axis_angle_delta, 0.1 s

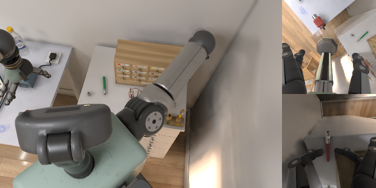R 276 -793 28, 8 10 -99, -66 75 2, 25, tips 0 -23 129, 23 102 129, 0 20 131, -23 103 129. L 485 -19 350, 0 0 -100, 0 -100 0, 126, tips 0 76 145, 23 -101 130, 0 -74 147, -23 -101 130. Base. Camera -106 -23 1125, 33 -35 -88, -66 -75 5

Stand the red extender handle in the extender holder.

right position: 0.0 0.0 -0.6; rotation: -0.27 -0.80 -0.53 0.1; gripper: 2.5; thumb: 0.0 0.0 0.0; index: 0.0 0.0 0.0; middle: 0.0 0.0 0.0; ring: 0.0 0.1 0.0
left position: 0.0 0.0 0.0; rotation: -0.75 -0.58 0.33 0.1; thumb: 0.0 0.0 0.0; index: 0.0 -0.2 -0.2; ring: 0.0 -0.2 -0.2
base: 0.0 0.0 0.0
